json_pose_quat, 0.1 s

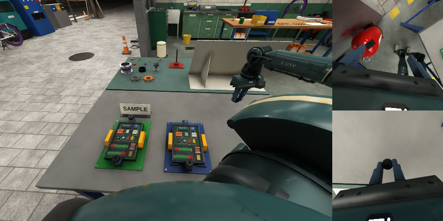R 269 -614 102, 0 -1 -100, 41 91 -1, 25. L 421 416 237, 0 0 -100, 0 -100 0, 110. Base. Head -37 44. Camera 95 -49 480, 58 -43 -69, -60 -80 0
{"right": {"position": [0.269, -0.614, 0.102], "rotation": [0.000, -0.212, -0.977, 0.003], "gripper": 0.025}, "left": {"position": [0.421, 0.416, 0.237], "rotation": [0.000, -1.000, 0.000, 0.000], "gripper": 0.110}, "base": [0.000, 0.000, 0.000], "head": [-0.640, 0.768]}

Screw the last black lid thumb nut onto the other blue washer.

{"right": {"position": [0.287, -0.554, 0.101], "rotation": [-0.002, -0.113, -0.994, -0.001], "gripper": 0.000}}
